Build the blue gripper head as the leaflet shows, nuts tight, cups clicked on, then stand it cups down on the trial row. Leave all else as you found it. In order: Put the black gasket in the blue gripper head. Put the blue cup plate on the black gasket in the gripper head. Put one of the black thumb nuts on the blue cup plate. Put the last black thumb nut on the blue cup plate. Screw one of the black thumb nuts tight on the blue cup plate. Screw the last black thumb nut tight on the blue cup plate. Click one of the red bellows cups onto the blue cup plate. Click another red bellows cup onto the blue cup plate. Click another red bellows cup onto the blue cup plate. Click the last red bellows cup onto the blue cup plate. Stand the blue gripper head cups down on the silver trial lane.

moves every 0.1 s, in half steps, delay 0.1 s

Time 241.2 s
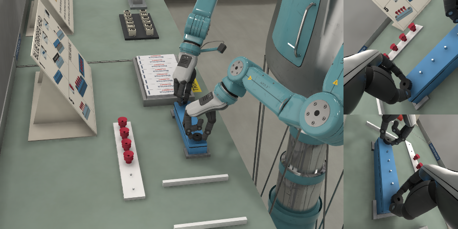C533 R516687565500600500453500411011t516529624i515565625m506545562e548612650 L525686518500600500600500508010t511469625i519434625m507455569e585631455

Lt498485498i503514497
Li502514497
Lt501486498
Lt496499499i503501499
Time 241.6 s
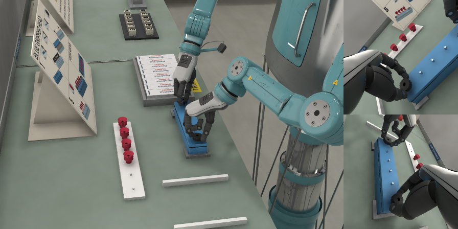C533 R516687565500600500453500411011t516529624i515565625m506545562e548612650 L525686518500600500600500508004t504466625i527437626m507455569e585631455

Lt495502500i504499500
Lt497504500i502497500
Lt503507500i497495500
Lt511508500i490493500
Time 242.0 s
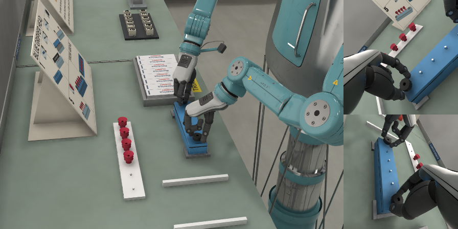C533 R516687565500600500453500411011t516529624i515565625m506545562e548612650 L525686518500600500600500508005t499466624i531437625m507455569e585631455

Lt515507500i486493500
Lt513503500i488497500
Lt507497499i493504499
Lt503490498i498511498
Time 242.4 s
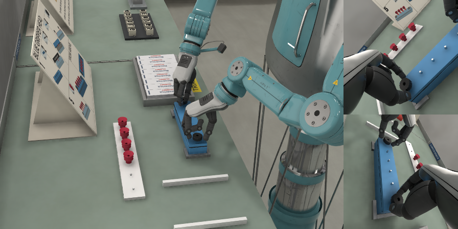C533 R516687565500600500453500411011t516529624i515565625m506545562e548612650 L525686518500600500600500508016t513473625i518430625m507455569e585631455

Lt501487497i500513497
Rt499511497i502487496 Lt498488497i501512497
Li503511497
Lt497488497
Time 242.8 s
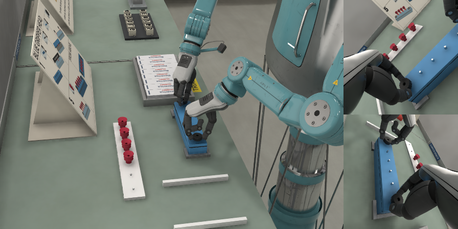C533 R516687565500600500453500411011t515529624i515565625m506545562e548612650 L525686518500600500600500508010t514470624i515434625m507455569e585631455

Lt497488497i505512497
Lt497487498i505512497
Lt497486498i505513497
Lt497485498i503514497
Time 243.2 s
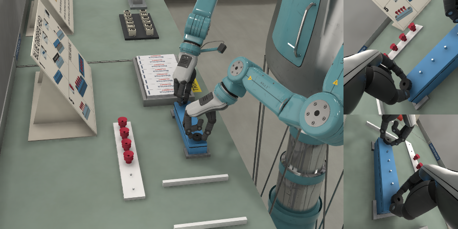C533 R516687565500600500453500412011t515529624i515565625m506545562e548612650 L525686518500600500600500508009t509469624i522435625m507455569e585631455

Lt499485498i502514497
hold
Lt497498500i503502500
Lt495502500i503499500
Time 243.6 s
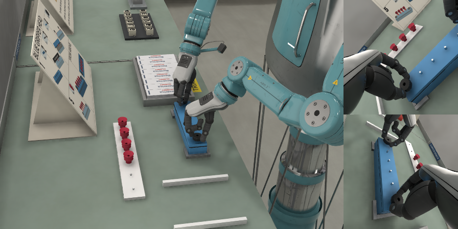C533 R516687565500600500453500412011t515529624i515565625m506545562e548612650 L525686518500600500600500508002t503464624i528439625m507455569e585631455

Li503498500
L500502500t500505499i499496499
Lt508507500i493493500
Lt514508500i487493500
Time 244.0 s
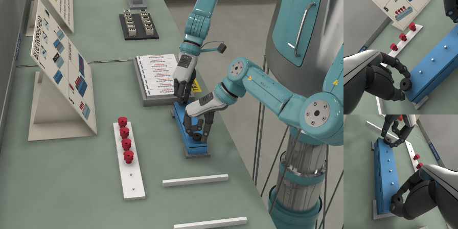C533 R516687565500600500453500412011t515529624i515565625m506545562e548612650 L525686518500600500600500508007t500467624i530436625m507455569e585631455

Lt514506500i486495500
Lt510500499i491501499
Lt505493498i497508498
Lt502487498i500513498
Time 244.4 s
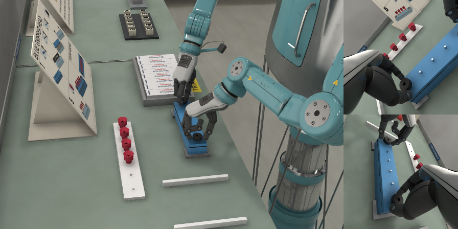C533 R516687565500600500453500412011t515529624i515565625m506545562e548612650 L525686518500600500600500508014t515473624i516431625m507455569e585631455

Lt498488498i501513498
Li502511498
Lt498488497i503511497
Lt497488497i504512497
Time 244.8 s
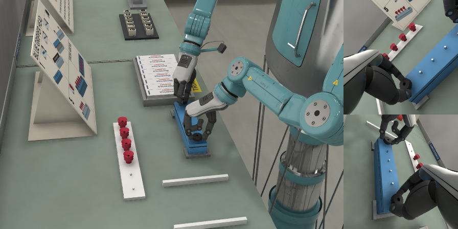C533 R516687565500600500453500412011t515529624i515565625m506545562e548612650 L525686518500600500600500508011t513470624i516434625m507455569e585631455

Lt497487497i505512497
Lt497486498i505513497
Lt498485498i504513497
Lt499485498i502514497
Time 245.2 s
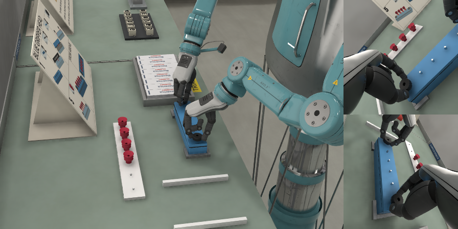C533 R516687565500600500453500412011t515529624i515565625m506545562e548612650 L525686518500600500600500508008t507468624i523436625m507455569e585631455

hold
Lt497497500i503503500
Lt496500500i504501499
Lt495502500i505499499
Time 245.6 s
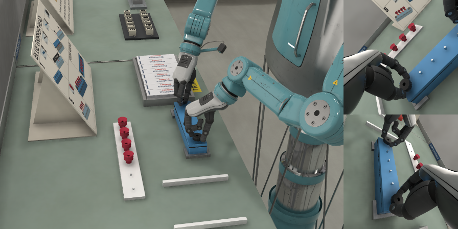C533 R516687565500600500453500412011t515529624i515565625m506545562e548612650 L525686518500600500600500508003t502465625i528438626m507455569e585631455

Lt498503499i501497499
Lt504507500i495494500
Lt512508500i489492500
Lt515507500i486494500
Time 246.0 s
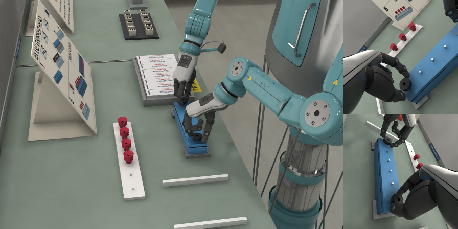C533 R516687565500600500453500412011t515529624i515565625m506545562e548612650 L525686518500600500600500508010t502469624i528434625m507455569e585631455

Lt512502500i489498500
Lt507495499i494505499
Lt503489498i499512498
Lt501487497i501514497
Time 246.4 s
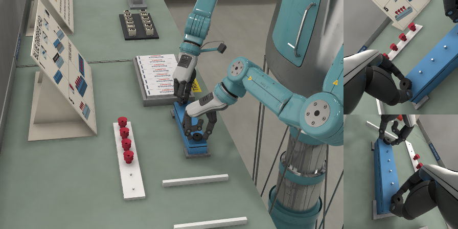C533 R516687565500600500453500412011t515529624i515565625m506545562e548612650 L525686518500600500600500508013t515471624i515432625m507455569e585631455

Lt498489498
Lt498489497i503511497
Lt497488497i504511497
Lt497487497i505512497
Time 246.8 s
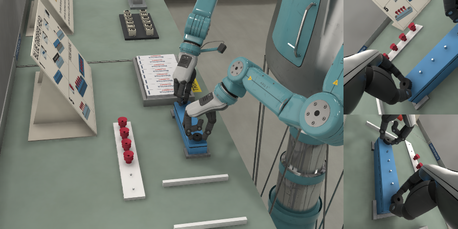C533 R516687565500600500453500412011t515529624i515565625m506545562e548612650 L525686518500600500600500508010t513470624i516434625m507455569e585631455

Lt497487497i505513497
Lt497486498i504513497
Lt498486498i502514497
Lt500485498i501514497
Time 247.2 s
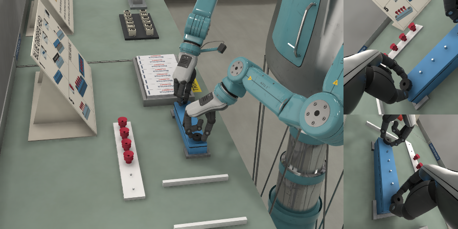C533 R516687565500600500453500412011t515529624i515565625m506545562e548612650 L525686518500600500600500508007t506467624i524436625m507455569e585631455

hold
Lt497499500i504502500
Lt496502500i504499499
Lt497504500i503498499
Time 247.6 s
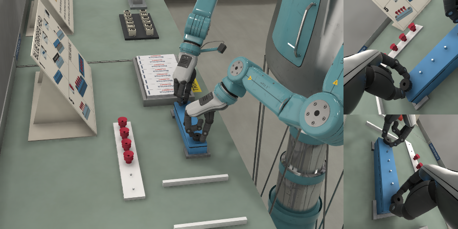C533 R516687565500600500453500412011t515529624i515565625m506545562e548612650 L525686518500600500600500508003t501464624i529438626m507455569e585631455

Lt502506500i498495499
Lt509508500i491493500
Lt514507500i486493500
Lt513504500i487497500
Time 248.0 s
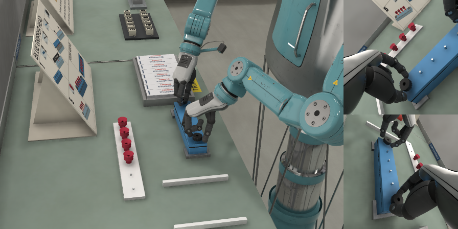C533 R516687565500600500453500412011t515529624i515565625m506545562e548612650 L525686518500600500600500508012t505471624i525432625m507455569e585631455

Lt508499500i492502500
Lt504492499i497509499
Lt502487497i501513498
Lt499488497i502512497
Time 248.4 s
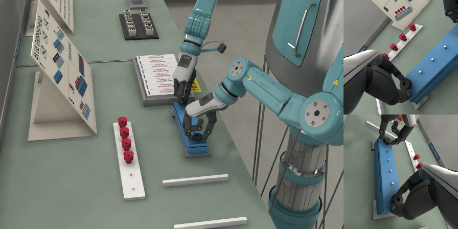C533 R516687565500600500453500412011t515529624i515565625m506545562e548612650 L525686518500600500600500508011t515471624i515433625m507455569e585631455

Lt498489497
Li503511497
Lt497488497i504512497
Lt496487497i505512497
Lt496486498i505513497
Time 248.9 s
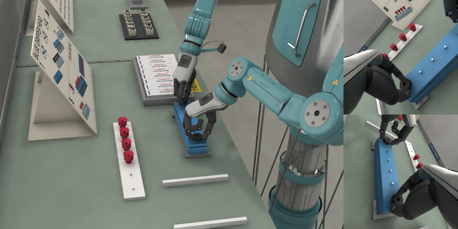C533 R516687565500600500453500412011t515529624i515565625m506545562e548612650 L525686518500600500600500508010t513470624i517434625m507455569e585631455

Lt497485498i504514497
Lt499485498
Lt501486498i501514497
Rt501512497i502488497 Lt497498500i503503500
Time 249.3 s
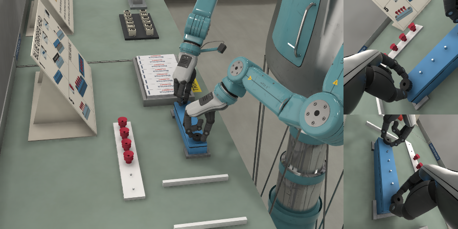C533 R516687565500600500453500412011t515529624i515565625m506545562e548612650 L525686518500600500600500508005t504466624i526437625m507455569e585631455

Lt496501500i504501499
Lt496503500i504499499
Lt499504500i500497499
Lt506507500i494494500
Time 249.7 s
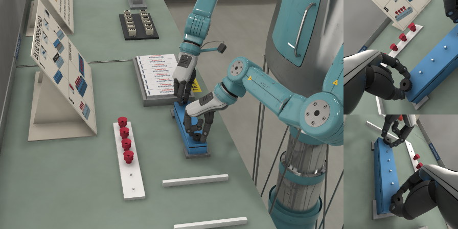C533 R516687565500600500453500412011t515529624i516565625m506545562e548612650 L525686518500600500600500508004t499465624i531438625m507455569e585631455

Lt513508500i487492500
Lt515507500i486494500
Lt511502500i490499500
Lt506494499i496507499
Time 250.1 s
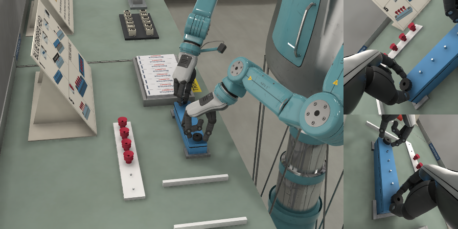C533 R516687565500600500453500412011t515529624i516565625m506545562e548612650 L525686518500600500600500508015t510473624i520430625m507455569e585631455

Lt502488497i499512498
Lt501487497i501513498
Lt498489498
Lt497489497i503511497
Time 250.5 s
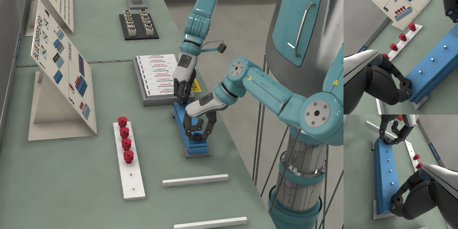C533 R516687565500600500453500412011t515529624i516565625m506545562e548612650 L525686518500600500600500508010t515470624i515434625m507455569e585631455

Lt497488497i504511497
Lt496487497i505512497
Lt496486498i505512497
Lt497486498i504513497
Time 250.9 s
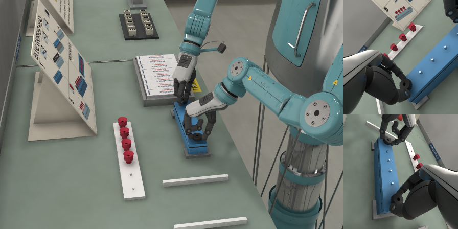C533 R516687565500600500453500412011t515529624i516565625m506545562e548612650 L525686518500600500600500508009t510469624i520434625m507455569e585631455

Lt498485498i503514497
Lt500485498
Li499513496
Lt496499499i503501499
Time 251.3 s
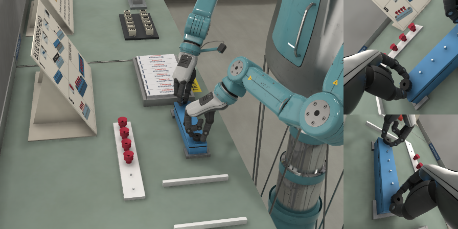C533 R516687565500600500453500412011t515529624i516565625m506545562e548612650 L525686518500600500600500508003t503465625i527438626m507455569e585631455

Lt494502499i504499499
Lt496504500i502498500
Lt503507500i497495500
Lt511508500i490493500
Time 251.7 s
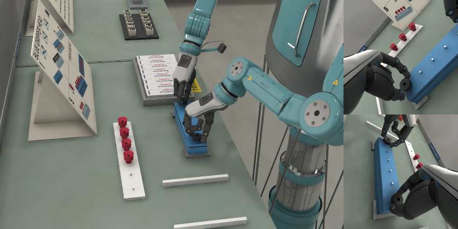C533 R516687565500600500453500412011t515529624i516565625m506545562e548612650 L525686518500600500600500508006t498467624i531437625m507455569e585631455

Lt515507500i486493500
Lt513503500i488497500
Lt507497499i493504499
Lt503490498i498510498
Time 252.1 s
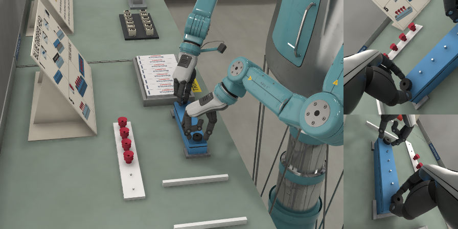C533 R516687565500600500453500412011t515529624i516565625m506545562e548612650 L525686518500600500600500508016t514473624i516430625m507455569e585631455

Lt502487498i501513498
Lt499488498i502512498
Lt498489498
Lt497488497i503511497
L500502500t497487497i504512497
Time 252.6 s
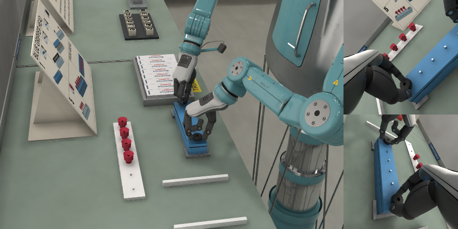C533 R516687565500600500453500412011t515529624i516565625m506545562e548612650 L525686518500600500600500508010t514470625i516434625m507455569e585631455

Lt496487497i505512497
Lt497486497i505513497
Lt498485498i504514497
Lt499485498i502514497
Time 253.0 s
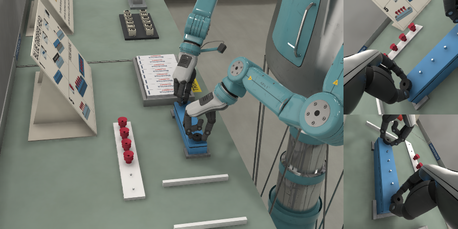C533 R516687565500600500453500412011t515529624i516565625m506545562e548612650 L525686518500600500600500508008t508468624i522435625m507455569e585631455

Li500514496
Lt497498499i503502499
Lt495502500i504500500
Lt496503500i504498500
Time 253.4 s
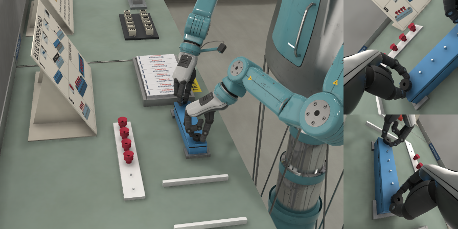C533 R516687565500600500453500412011t515529624i516565625m506545562e548612650 L525686518500600500600500508002t502464624i528438625m507455569e585631455

Lt500505500i499496500
Lt508507500i493493500
Lt514508500i487493500
Lt514506500i486495500
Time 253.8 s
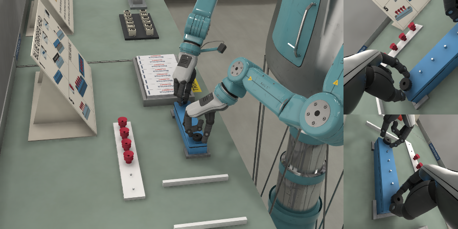C533 R516687565500600500453500412011t515529624i516565625m506545562e548612650 L525687518500600500600500508009t501469624i529434625m507455569e585631455

Lt510500499i491501499
Lt505493498i496508498
Lt502487498i500513498
Lt498488498i501513498
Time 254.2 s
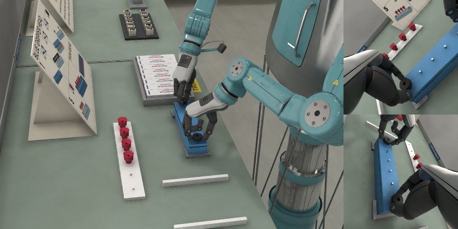C533 R516687565500600500453500412011t515529624i516565625m506545562e548612650 L525687518500600500600500508013t515472624i515432625m507455569e585631455

Li502512498
Lt498489497i503511497
Lt497488497i504512496
Lt497487497i505512496
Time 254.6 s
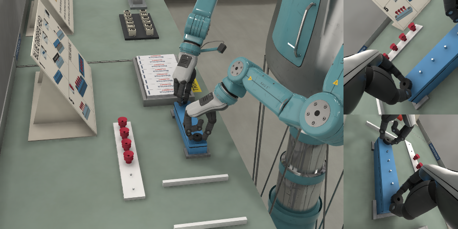C533 R516687565500600500453500412011t515529624i516565625m506545562e548612650 L525686518500600500600500508010t513470624i516434625m507455569e585631455

Lt496486498i505513497
Lt498486498i505513497
Lt499485498i503514497
Lt501486498i501514497
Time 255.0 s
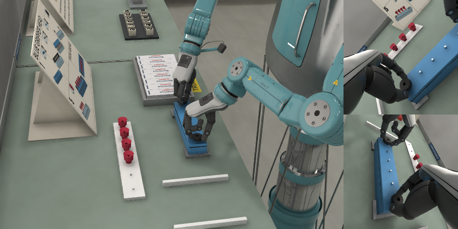C533 R516687565500600500453500412011t515529624i516565625m506545562e548612650 L525686518500600500600500508007t506467624i524435625m507455569e585631455

Lt497498500i503504500
Lt496501500i503501499
Lt495503500i503499499
Lt498504500i501497499
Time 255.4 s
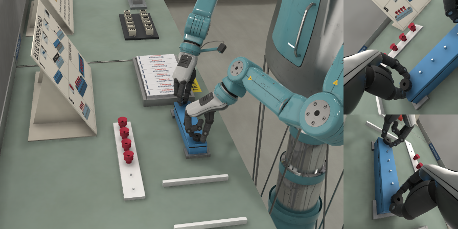C533 R516687565500600500453500412011t515529624i516565625m506545562e548612650 L525686518500600500600500508003t501465624i530438626m507455569e585631455

Lt504506500i495494500
Lt512507500i489493500
Lt515507500i485494500
Lt512503500i489498500
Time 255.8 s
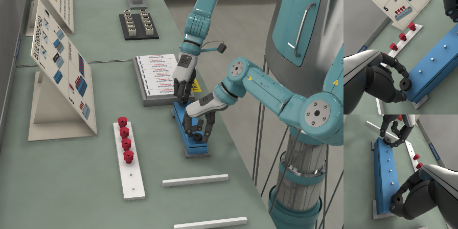C533 R516687565500600500453500412011t515529624i516565625m506545562e548612650 L525687518500600500600500508011t504470625i526433625m507455569e585631455

Lt507496499i495505499
Lt503489498i499511498
Lt501486497i501513498
Lt498489498i502512498
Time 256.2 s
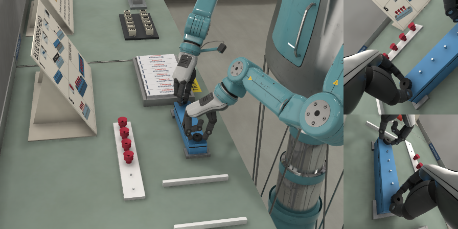C533 R516687565500600500453500412011t515529624i516565625m506545562e548612650 L525687518500600500600500508012t515471624i515433625m507455569e585631455

Lt498489497
Lt497489497i504512497
Lt497488497i505512497
Lt497487497
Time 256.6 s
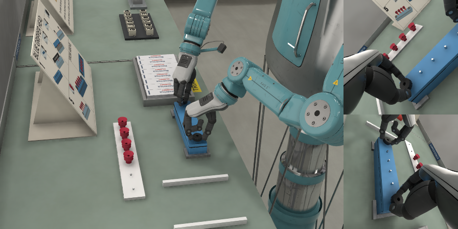C533 R516687565500600500453500412011t515529624i516565625m506545562e548612650 L525686518500600500600500508010t513470624i517434625m507455569e585631455

Lt497486498i504513497
Lt498486498i503514496
Lt499485498i502514496
Li500514496
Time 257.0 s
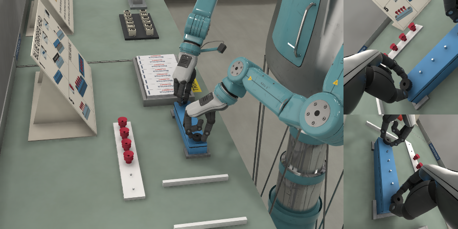C533 R516687565500600500453500412011t515529624i516565625m506545562e548612650 L525686518500600500600500508006t505467624i524436625m507455569e585631455

Lt497499500i503502500
Lt496503500i504499500
Lt497504500i503498500
Lt502506500i498496499
